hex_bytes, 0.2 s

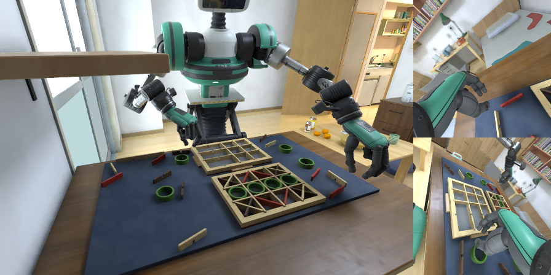R -60 310 667, 9 100 -4, 94 -10 -31, 18, tips 15 30 124, 24 64 125, 7 64 125, -10 41 66, -22 39 60. L 408 301 462, 4 100 -8, -51 8 86, 19, tips 15 -30 124, 23 -63 125, 6 -64 125, -10 -40 66, -21 -39 59. Base. Camera 384, 0 40 92, 100 1 0

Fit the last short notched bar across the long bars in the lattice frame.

7736C67E27F37D69BCCE6800800800800800800800800800800800800800800800800800800800800800CCD800800800800800800800800800800800800800800800800800800
